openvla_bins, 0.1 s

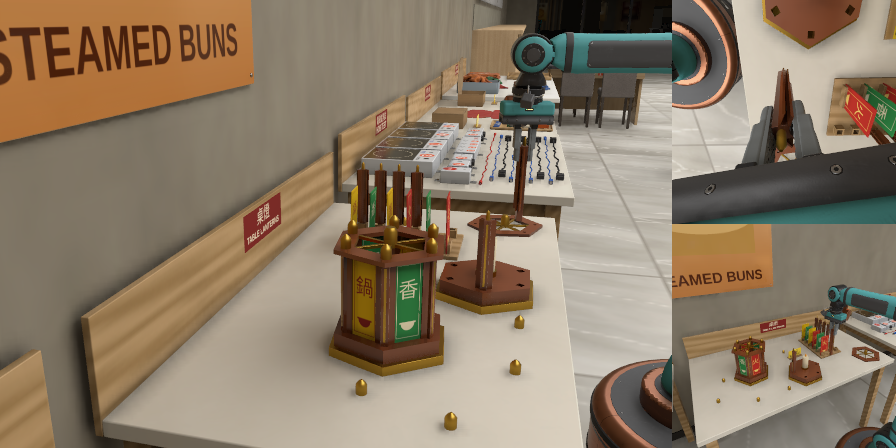R 422 -155 1502, 0 95 30, -100 -1 5, 17. Camera 580, 0 -96 -29

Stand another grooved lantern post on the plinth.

125 137 107 128 152 135 0
